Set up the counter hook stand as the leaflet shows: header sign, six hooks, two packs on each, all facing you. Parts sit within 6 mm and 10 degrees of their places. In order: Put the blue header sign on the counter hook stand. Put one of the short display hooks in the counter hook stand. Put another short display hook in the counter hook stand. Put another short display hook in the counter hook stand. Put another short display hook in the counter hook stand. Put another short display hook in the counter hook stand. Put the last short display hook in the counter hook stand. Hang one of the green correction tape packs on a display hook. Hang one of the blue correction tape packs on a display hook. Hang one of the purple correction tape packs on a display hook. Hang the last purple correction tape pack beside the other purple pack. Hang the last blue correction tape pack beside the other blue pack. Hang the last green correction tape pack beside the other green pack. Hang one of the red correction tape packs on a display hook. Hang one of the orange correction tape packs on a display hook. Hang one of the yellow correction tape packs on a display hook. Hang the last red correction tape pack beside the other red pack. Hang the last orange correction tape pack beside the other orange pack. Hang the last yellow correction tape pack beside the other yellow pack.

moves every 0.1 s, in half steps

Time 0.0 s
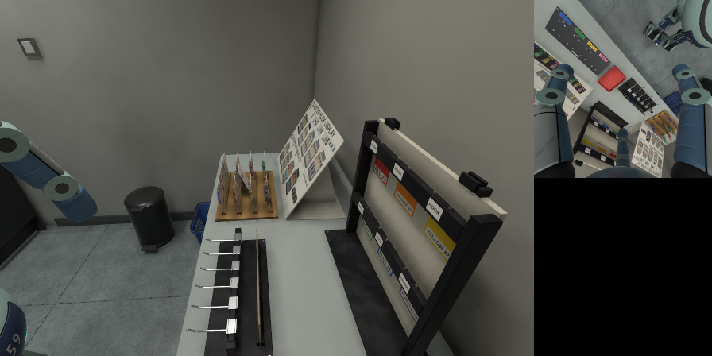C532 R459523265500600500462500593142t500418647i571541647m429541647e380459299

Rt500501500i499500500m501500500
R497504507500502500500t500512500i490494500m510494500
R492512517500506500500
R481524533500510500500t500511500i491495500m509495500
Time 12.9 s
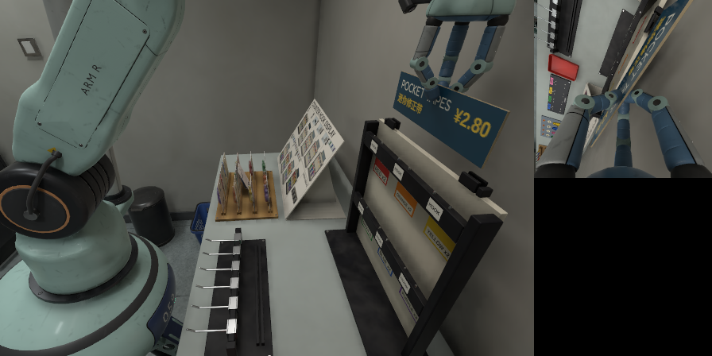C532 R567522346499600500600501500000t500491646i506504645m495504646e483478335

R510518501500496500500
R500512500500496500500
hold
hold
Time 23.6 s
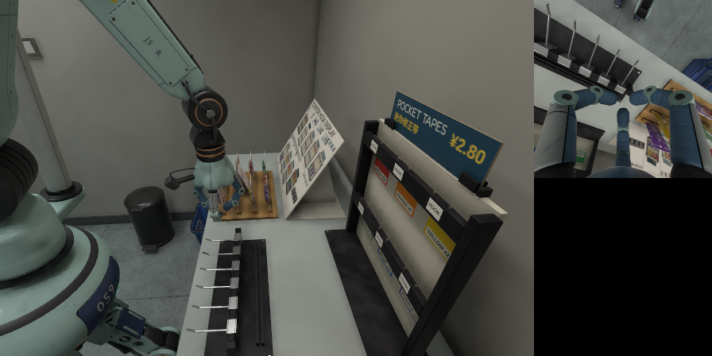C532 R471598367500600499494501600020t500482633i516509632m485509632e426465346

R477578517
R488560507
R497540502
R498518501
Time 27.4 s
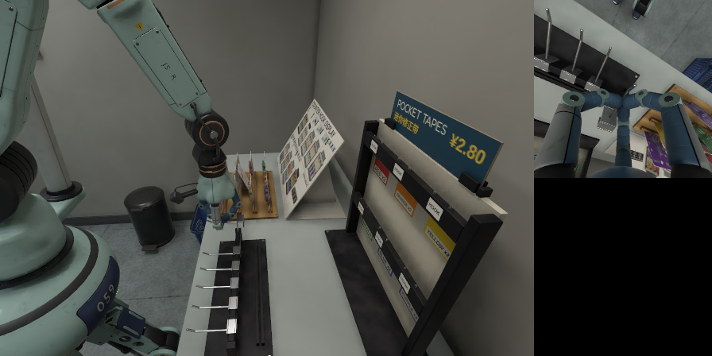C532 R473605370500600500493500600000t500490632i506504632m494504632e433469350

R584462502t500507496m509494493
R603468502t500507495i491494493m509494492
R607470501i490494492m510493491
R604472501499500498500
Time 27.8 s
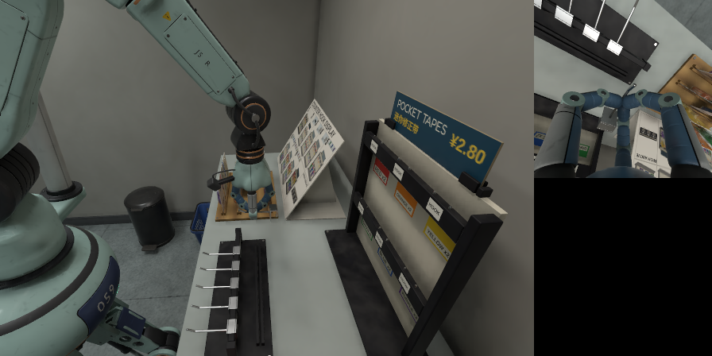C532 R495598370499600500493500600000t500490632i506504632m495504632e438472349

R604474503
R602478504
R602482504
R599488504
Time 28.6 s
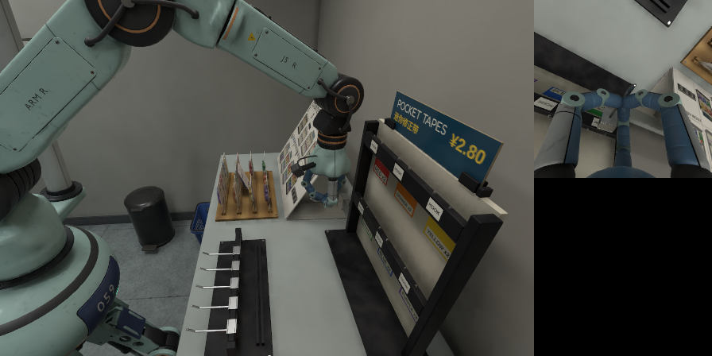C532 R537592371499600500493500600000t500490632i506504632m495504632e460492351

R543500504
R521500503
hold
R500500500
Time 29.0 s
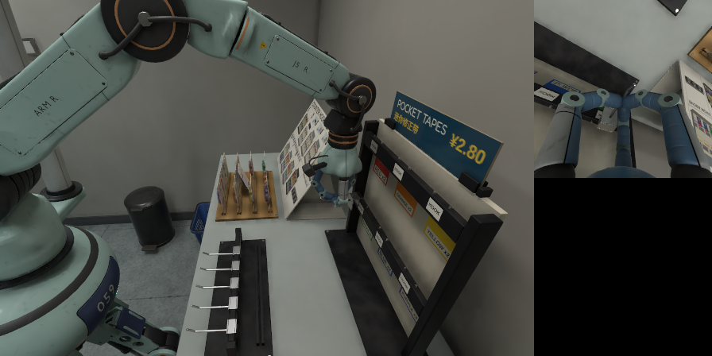C532 R541592372500600500493500600000t500490632i506504632m495504632e463497352

hold
R502500499
R510498501502502499500
R517498501503504501500
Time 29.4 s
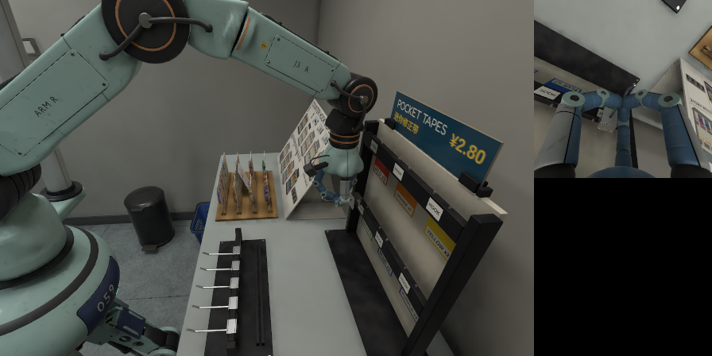C532 R542592372500600500494500600000t500490632i506504632m495504632e464498352

R523498500503506501500
R523498500503506501500
R522498501
R517502501
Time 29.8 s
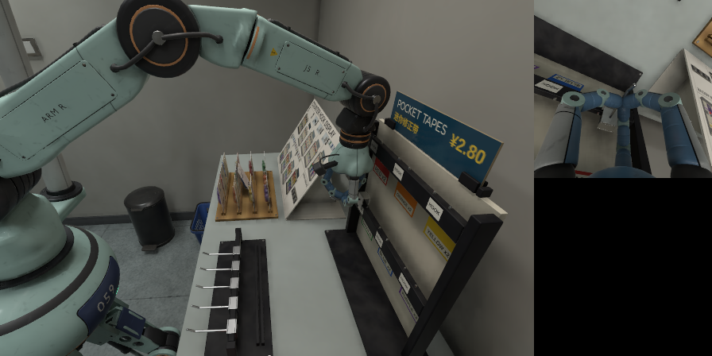C532 R547591372500600502497498600000t500490632i506504632m495504632e467502352

R510508501
R504512500
R503516501
R501520502
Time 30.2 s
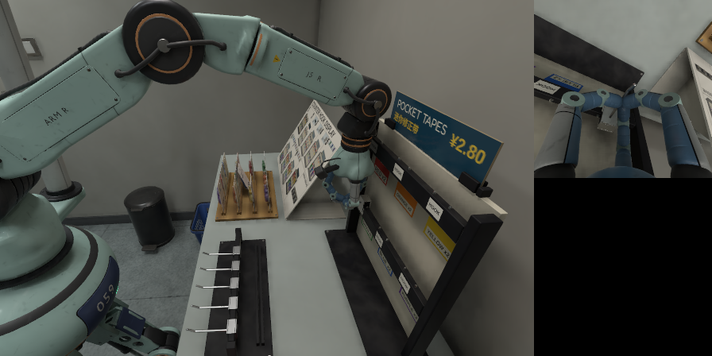C532 R548594372500600502497498600000t500490632i506504632m495504632e468505352

R501520502
R500518500
R500510500
R500504500
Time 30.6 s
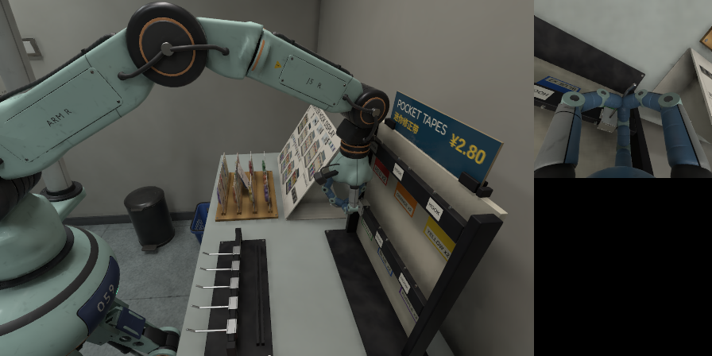C532 R548597372500600502497498600000t500490632i506504632m495504632e469506352

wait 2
Rt500506496i492495493m508494493
Rt500500498i499499497m501498496
Rt500494500i507503499m493503499
Rt500492501i509505501m490505500
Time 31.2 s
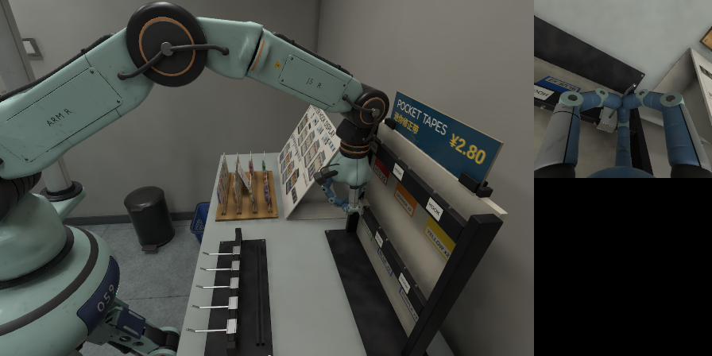C532 R548597372500600502497498600002t500489631i507504631m494504631e468506352

Rt500491502m490505501
Rt500495501
Rt500499500m497501501
hold
R500494500
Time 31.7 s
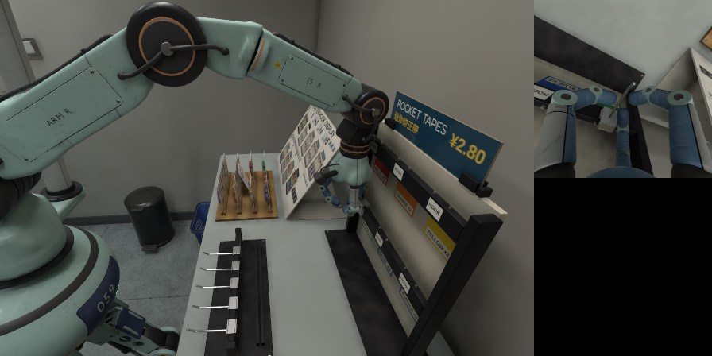C532 R548597372500600502497498600020t500482633i515509633m484509632e468506352

R497482499
R486472500
R470468498
R448476497500498500500
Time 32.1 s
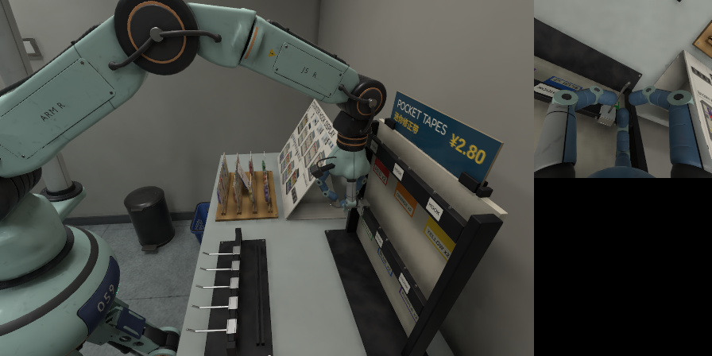C532 R545592372500600502497498600020t500482632i515509633m484509633e465500352

R423488494497496499500
R408496492497496499500
R398500491498496501500
R394504486498496501500
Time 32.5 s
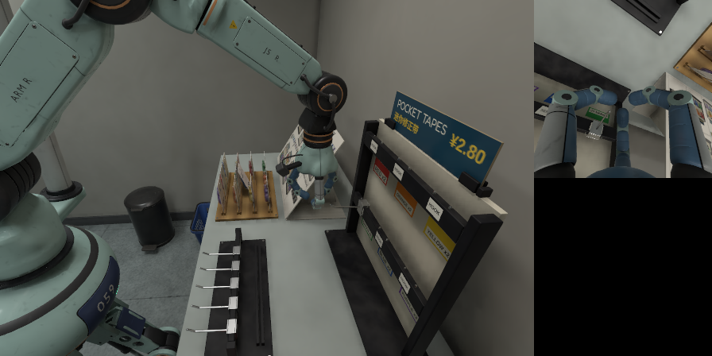C532 R525590370501600501495499600020t500482632i515509633m484509633e453484350

R397510482
R397518480
R396524478
R400526476
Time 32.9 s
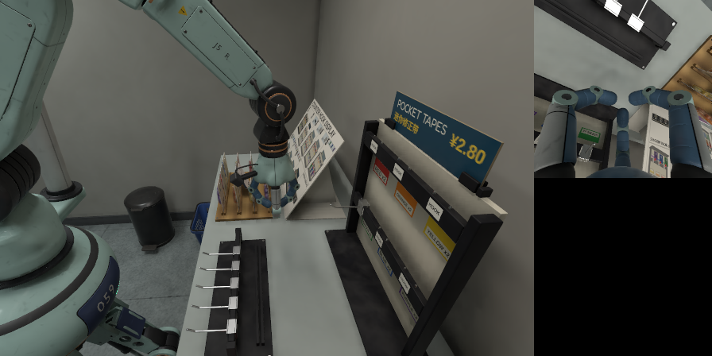C532 R505593367502600500494500600020t500482632i515509633m484509633e441474347

R400528473
R401530475
R401530475
R411536475
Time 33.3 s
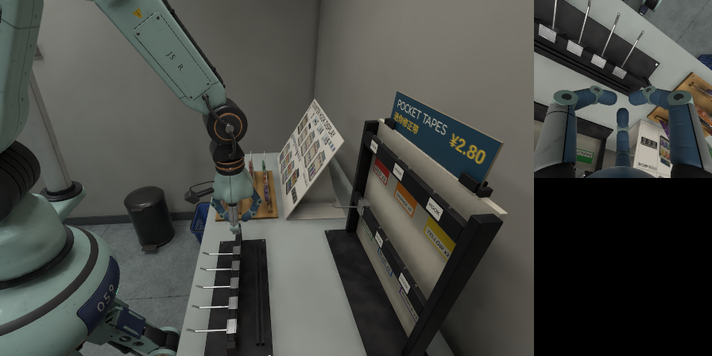C532 R480601361501600500494500600020t500482632i515509633m484509633e432468345

R429548481
R453550489
R481544496
R496530498
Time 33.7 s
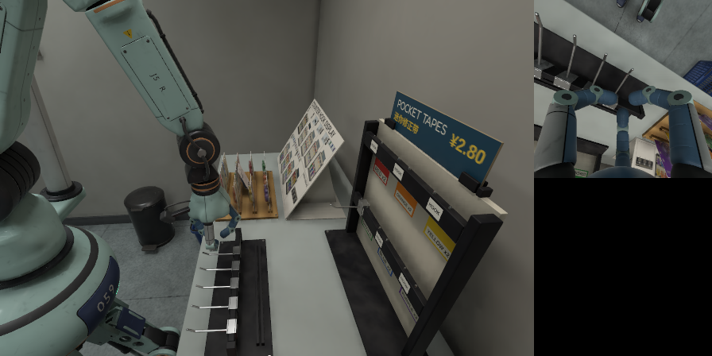C532 R470611358501600500494500600020t500482632i515509633m484509633e435470346

hold
hold
hold
R500500500
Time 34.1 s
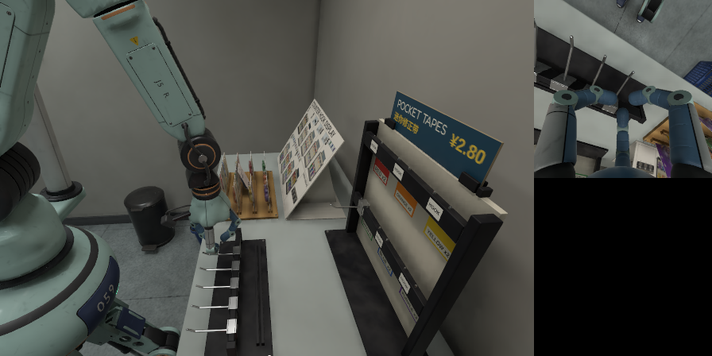C532 R470612358501600500494500600020t500482632i515509633m484509633e436471346

R500502500
R498514501
R499528503498498501500
R499538503
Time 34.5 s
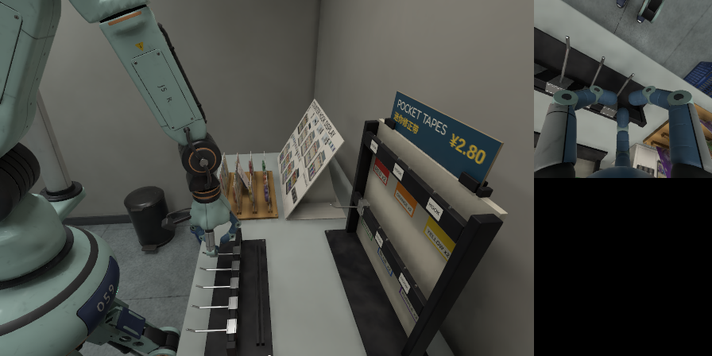C532 R470615358500600500493500600020t500482632i515509633m484509633e439473347

R498540501
R500534500
R500526500
R500514500
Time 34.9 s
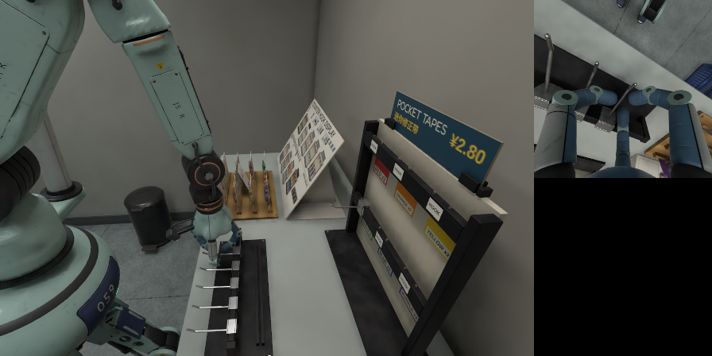C532 R470622358500600499493501600019t500482632i515509633m485509632e445478349

R500506500
hold
hold
Rt500505500i496497500m503498501
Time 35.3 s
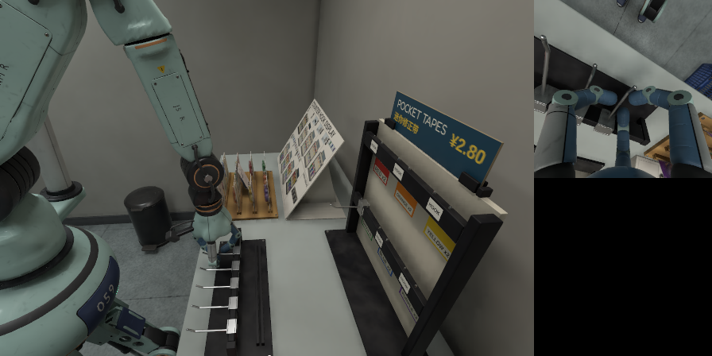C532 R469623358501600500493500600018t500482632i515509633m486509632e446478350

hold
Rt500505500i496497500
Rt500504500i495498500m504497500
Rt500504500i495498500m504497500
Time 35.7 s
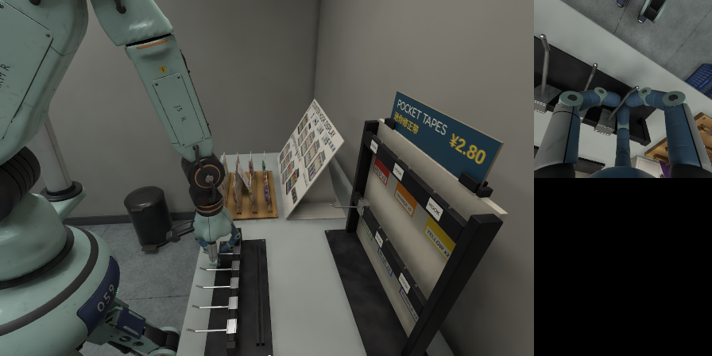C532 R469623358500600499493501600008t500488633i510506633m490506633e446478350

Rt500499500i495497500m504497500
Ri495497500m500500499
Rt500501499i499499499m501499499
Rt500506497i496497495m505497496
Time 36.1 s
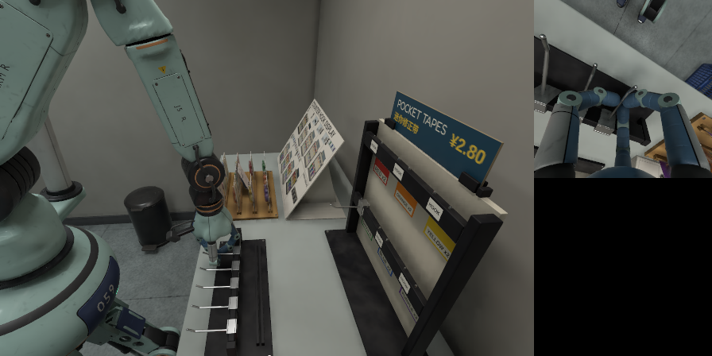C532 R469623358500600499493501600005t500487633i506504634m491505633e446478350

Rt500509496i493495493m509495494
R500498500t500509494i490494491m511494492
R500492500t500508495
R500482500t500508495i491495493m509494493
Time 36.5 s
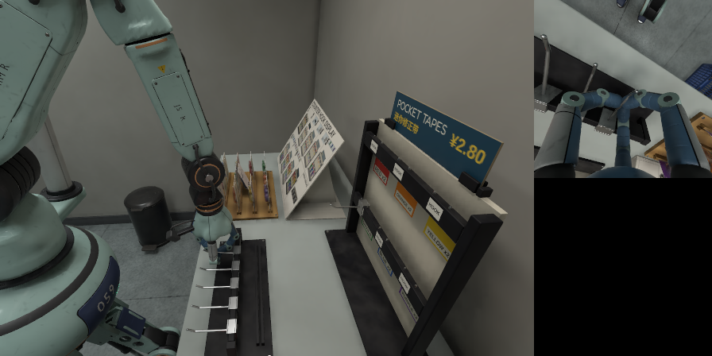C532 R469623358500600499493501600000t500490633i506503632m494504631e446478350

R500474500
R500470500i491494492
R500468500i491494493m509494493
R503466501t500504498i494496496m506496496
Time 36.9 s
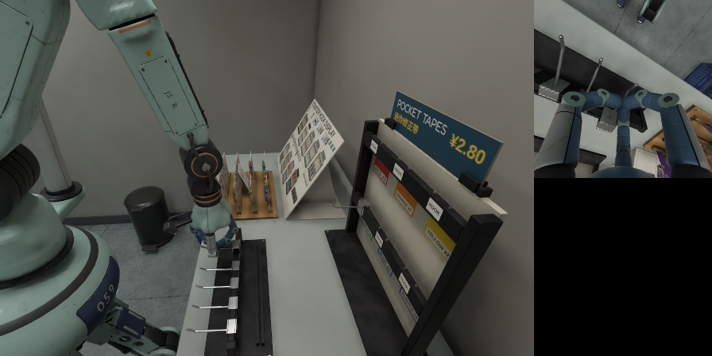C532 R469616358500600499493501600000t500491632i505504632m494504632e441474348

R506452498t500503498i496497497m504497497
R516440495
R539444487
R567460479t500503498
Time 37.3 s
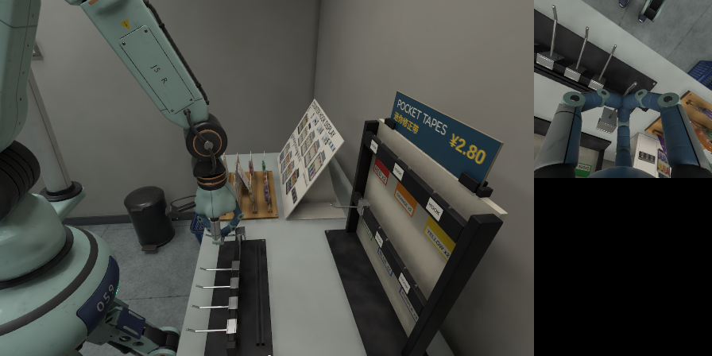C532 R474606357501600500493500600000t500491632i506504632m494504632e433468344

R586468472
R594472469
R597472470500500500500
R595472471
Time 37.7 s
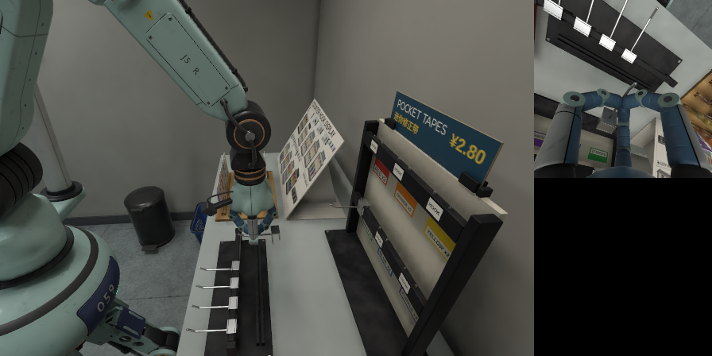C532 R496598350500600500493500600000t500491632i506504632m494504632e438471341

R596474473
R595478478
R595480483
R593486486
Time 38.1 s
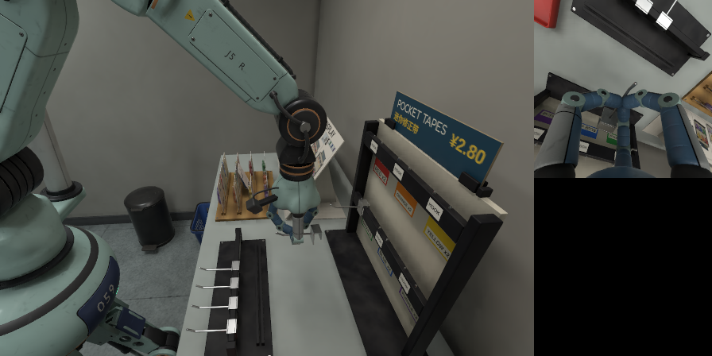C532 R517593345499600500493500600000t500491632i506504632m494504632e447478339

R592490492
R591494497502502499500
R587496502
R579500505
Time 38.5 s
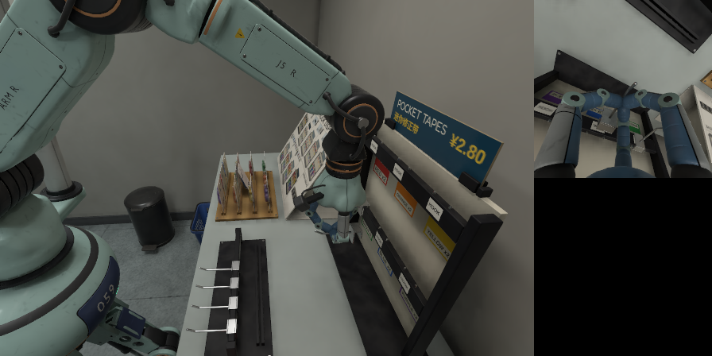C532 R536592344499600501494499600000t500491632i506504632m494504632e459489339

R560500505499500498500
R540500503
R520500502
hold
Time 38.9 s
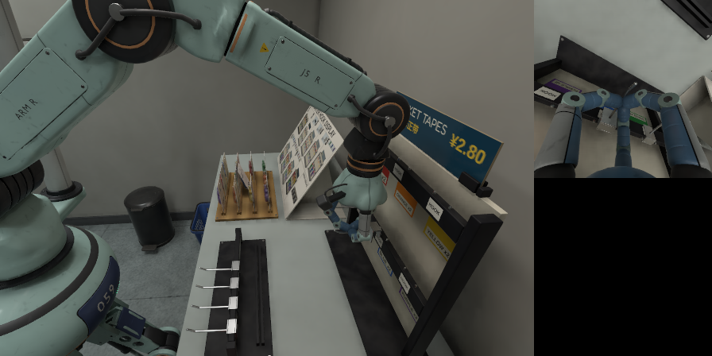C532 R544592345499600500494500600000t500491632i506504632m494504632e464496340

hold
hold
R508498502501502502500
R518498503500504504500
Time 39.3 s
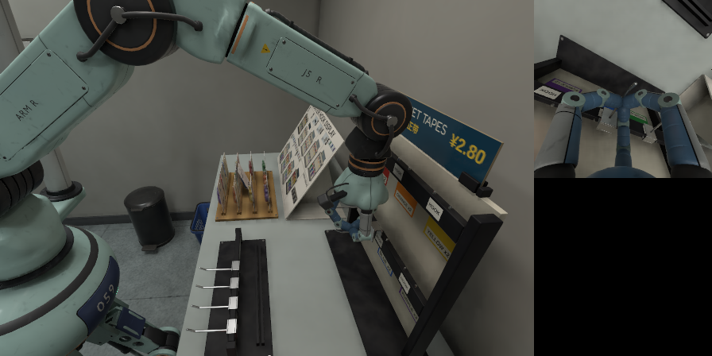C532 R545591345499600501495499600000t500491632i506504632m494504632e465497340

R523500502500504504500
R523500502500502504500
R518500503
R515502502
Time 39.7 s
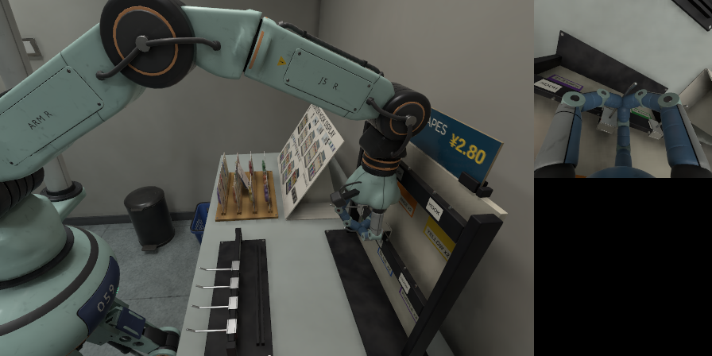C532 R549592346496600501496499600000t500491632i506504632m494504632e469503340

R508508502
R503514501
R503518501t500504498i494496496m504496496
R501518502m505496496
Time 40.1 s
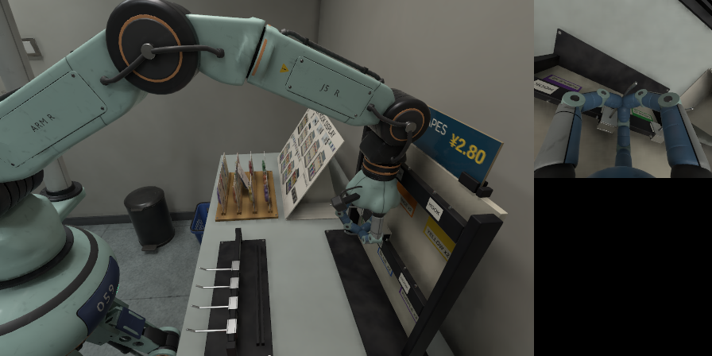C532 R550595346496600501496499600000t500491632i506504633m494505632e470505340

R501518502t500505497i493496495m506495495
R500518500t500506497i492495494
Rt500506496i492495493m507495494
hold
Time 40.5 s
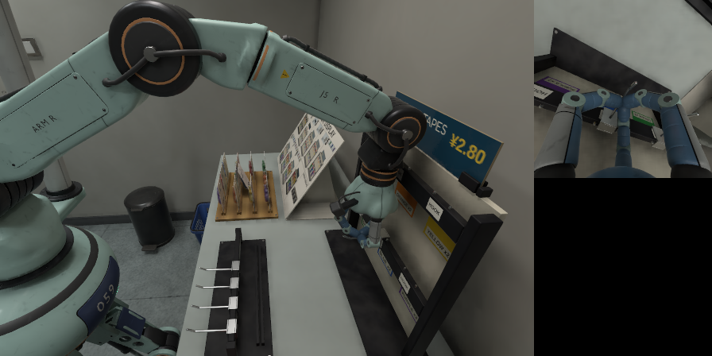C532 R549597346496600501496499600000t500491632i506504632m494505632e471506340

Rt500504498i495497496m504496497
Rt500503498i496497497m503497497
hold
Rt500500499i499499498m500499498
Rt500495500i505503499m494502500
Rt500492501i509505500m491504501
R500502500t500492501m491504501
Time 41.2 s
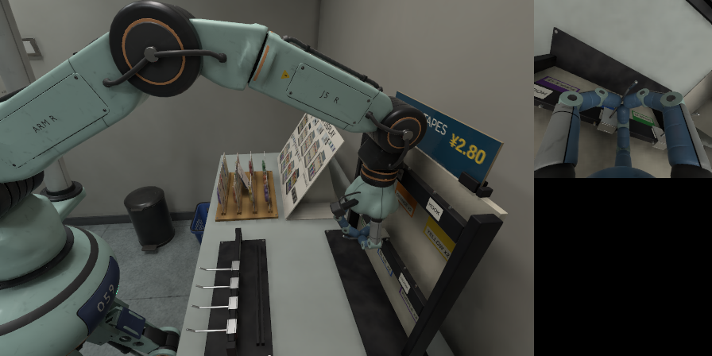C532 R550597346496600501496499600008t500487632i510506632m490506632e471506340

Rm494503501
hold
Rm496502501
R501498502m495502501
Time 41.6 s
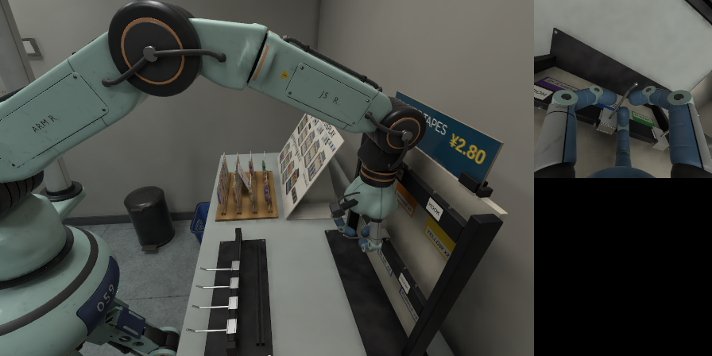C532 R549597346496600501496499600018t500482633i515509632m487508631e471506340

R500488500m495502502
R496476500m495502502
R480470498m498501501
R460472497499500498500m501500500
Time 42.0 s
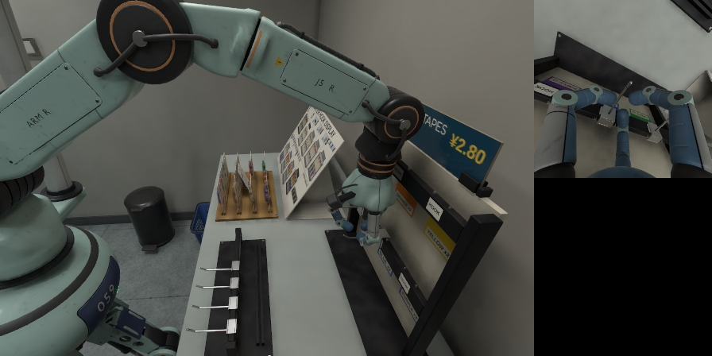C532 R546592346497600501496499600021t500482633i515509632m482510633e468502340

R435480494
R413490493501498497500
R401498494500496496500m501499500
R394502493
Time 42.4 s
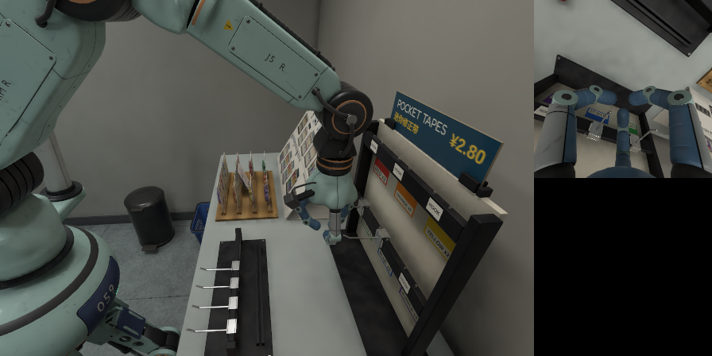C532 R530591345500600500495499600020t500482633i515509632m484510633e456485339

R392508497499498498500
R393514499
R394520501
R396526504
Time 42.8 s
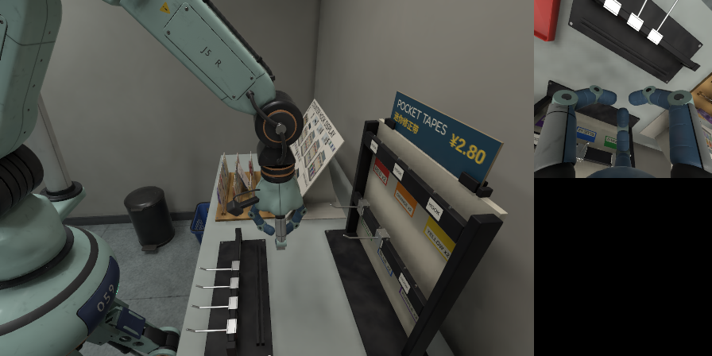C532 R504595345501600500494500600020t500482633i515509632m484509633e442474339

R397530506
R399530505
R399530505
R403532504
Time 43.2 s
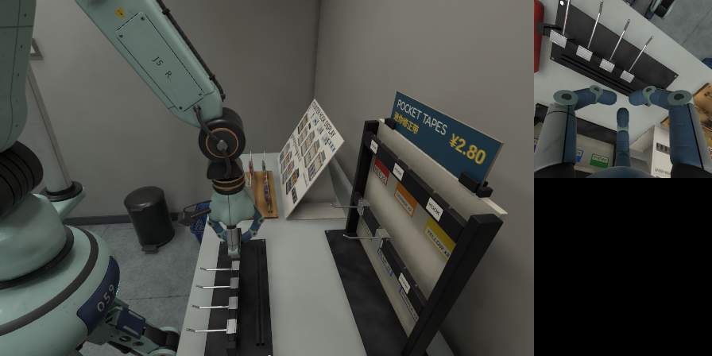C532 R482601346501600500494500600020t500482633i515509632m484509633e433468339

R418542504
R438550503
R466548502
R488538500
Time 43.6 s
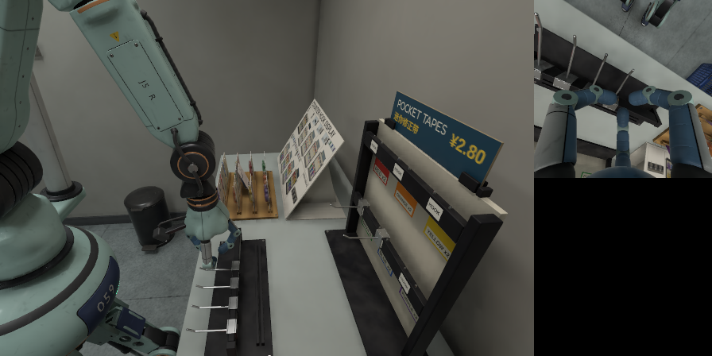C532 R470611347501600500494500600020t500482633i515509632m484509633e435469341

R499520498
R500506500
hold
hold
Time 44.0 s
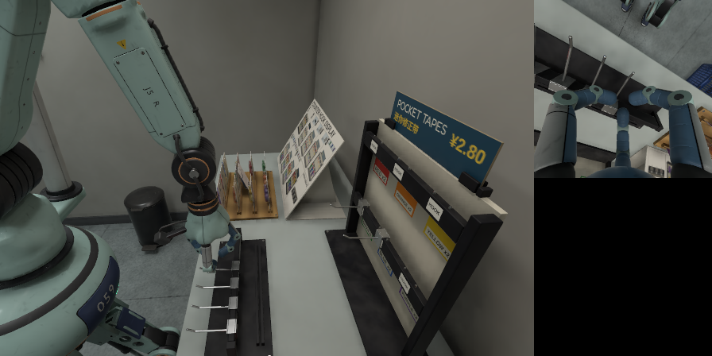C532 R470613347500600500494500600020t500482633i515509632m484509633e437471341

R500512500
R498526501
R498532501
R498534501
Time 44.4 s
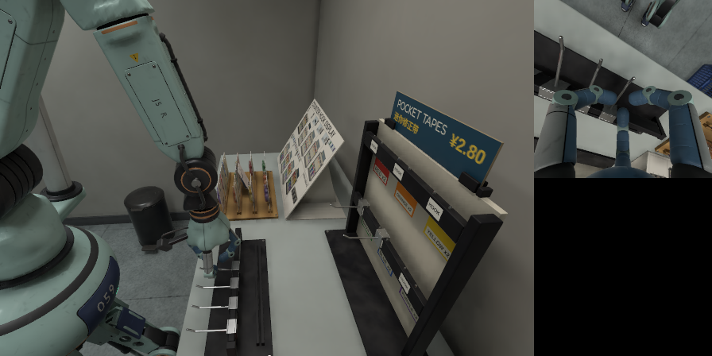C532 R470618347500600500494500600020t500482633i515509632m484509633e442474342

R498532501
R500524500
R500512500
R500504500
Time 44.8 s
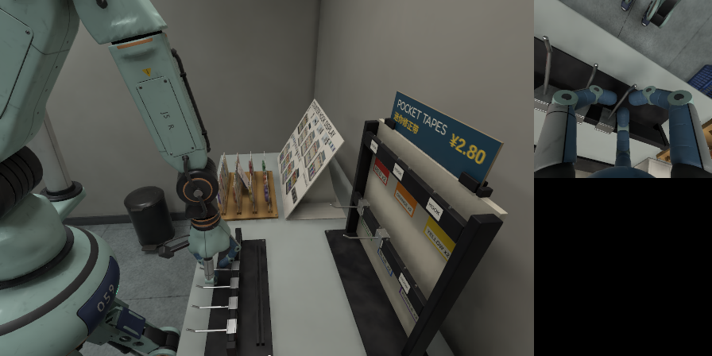C532 R470623347500600500494500600019t500482633i515509632m485509633e446477343

hold
hold
Rt500505500i496497500m504498500
hold
Rt500505500m504497500
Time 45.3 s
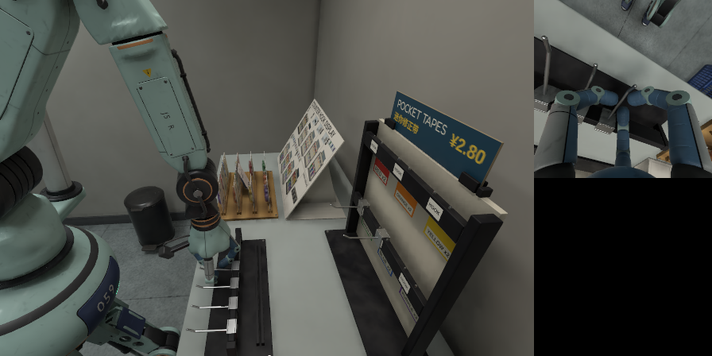C532 R470623347501600500494500600013t500485633i513507633m487508633e446477343

Rt500505500i496498500m504497500
Rt500504500i496498500m504497500
Rt500502500i496498500m504498500
Rt500499500i495497500m500500499
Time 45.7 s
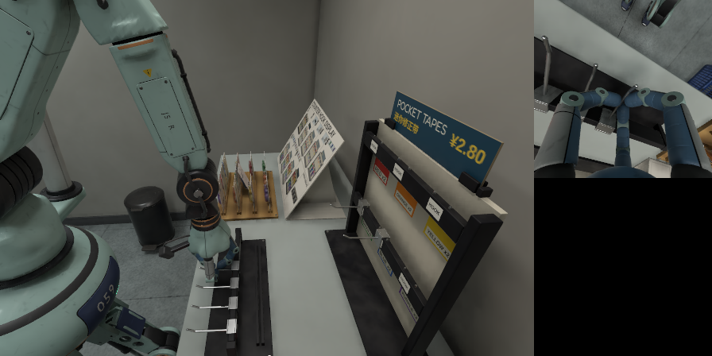C532 R470623347500600500494500600006t500488633i509506633m491505633e446477343

Rt500499499i495497499m499500499
R500500500t500501499i497498499m501499499
Rt500505497i497497496m505497497
Rt500508495i494496493m509495494
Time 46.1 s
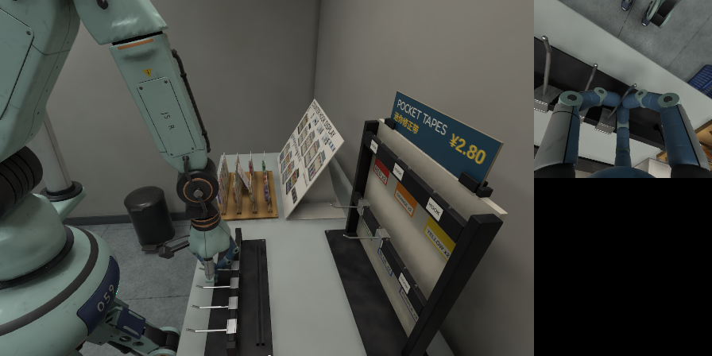C532 R470623347500600500494500600003t500488633i506504633m492505632e446477343

Rt500510494i491494491m511494492
R500498500
R500492500t500507495i492495493
R500484500t500504498i495496496m505496496
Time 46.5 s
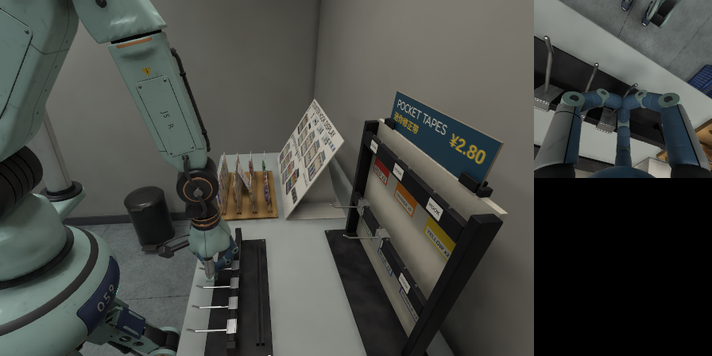C532 R470622347500600500494500600000t500491631i505504632m494504631e446477342

R500476500t500502499i498498498m503497498
R500474500
R500470500
R502462499
